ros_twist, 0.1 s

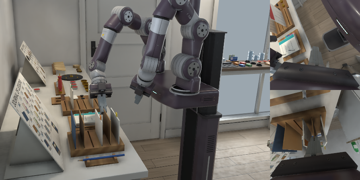R 406 126 980, 1 71 -71, -100 1 0, 2. L 242 97 1006, 3 -53 -85, -77 54 -36, 0. Base. Camera 645 1284 1426, -30 -91 -28, -95 30 3

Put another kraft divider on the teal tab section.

right_twist: {linear: {x: -0.001, y: -0.001, z: 0.133}, angular: {x: 0.00, y: 0.00, z: 0.00}}
right_gripper: {position: 0.000}
left_twist: {linear: {x: 0.000, y: 0.000, z: 0.000}, angular: {x: 0.00, y: 0.00, z: 0.00}}
left_gripper: {position: 0.000}
cmd_vel: {linear: {x: 0.000, y: 0.000}, angular: {z: 0.00}}
